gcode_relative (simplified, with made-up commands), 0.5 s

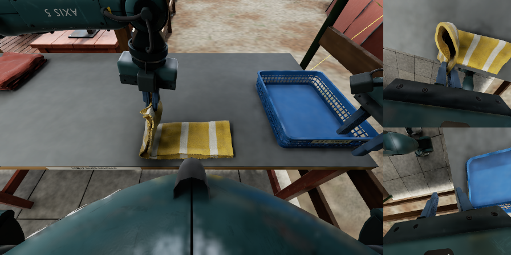R 291 -346 960, -1 0 -100, 100 1 -1, 45. L 395 101 964, 0 16 -99, 0 -99 -16, 7. Base. Head 0 52. Camera 104 0 1243, 62 0 -79, 0 -100 0

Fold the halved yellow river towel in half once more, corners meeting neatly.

T2 G91 G1 X-0.2 Y51.2 Z1.4 A-7.9 B-0.3 C0.0 S0.0
